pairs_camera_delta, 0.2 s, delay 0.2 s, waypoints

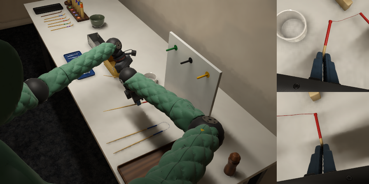R -1 53 1424, 21 59 78, 39 68 -62, 4. L -36 -79 1540, 45 78 43, -39 61 -69, 4. Camera 1044, 2 -75 -66

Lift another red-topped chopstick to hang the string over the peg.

R: position x=+9 y=-11 z=-46 rotation rx=+5.9 ry=-15.8 rz=-6.1 grip=-4 | L: position x=-6 y=-15 z=-24 rotation rx=-1.6 ry=+2.1 rz=-3.8 grip=-4
